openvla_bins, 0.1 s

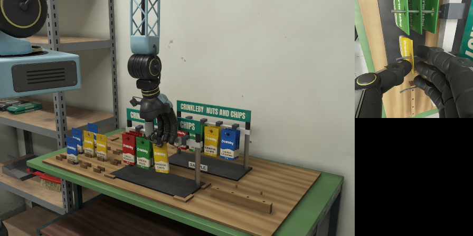R -53 75 1318, 18 86 47, 59 -48 65, 6, tips 0 -16 176, 30 10 178, 0 13 179, -30 11 177. Camera 614, 0 -96 -26

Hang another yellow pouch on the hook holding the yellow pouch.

128 128 128 128 128 128 26 128 128 128 128 128 128 128 128 128 128 128 128
